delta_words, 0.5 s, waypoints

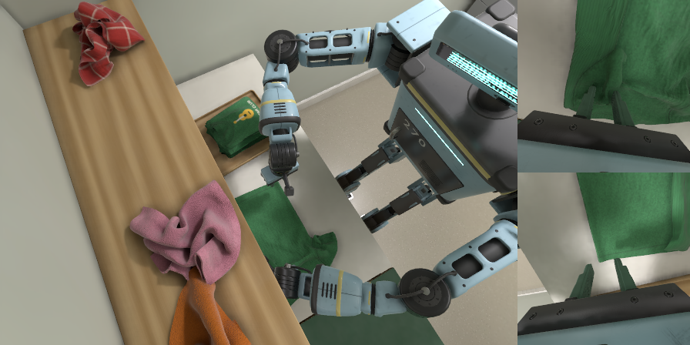R 69 940 318, 0 100 -1, -87 0 -49, 38. L 72 1005 -8, -1 100 1, 85 1 52, 30. Base. Camera 1044, 0 94 35, 100 0 0

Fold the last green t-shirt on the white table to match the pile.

R right 0 L left 2 down 11 tipaway 0 B500500500
